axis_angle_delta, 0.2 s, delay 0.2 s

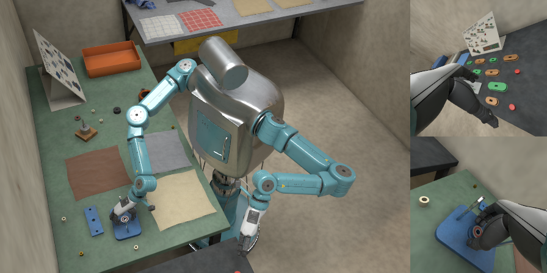R 588 -45 34, 0 0 -100, 91 -42 1, 42, tips 15 18 124, 21 75 125, 4 75 125. L 400 430 282, 0 0 -100, -88 -47 0, 96, tips 15 12 123, 21 -106 124, 4 -106 125. Base. Camera 996 785 1512, -49 -47 -73, -72 70 3

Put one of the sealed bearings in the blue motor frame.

right position: -0.1 -0.3 1.7; gripper: 4.3; thumb: 0.0 0.1 0.0; index: 0.0 0.0 0.0; middle: 0.0 0.0 0.0
base: 0.0 0.0 0.0
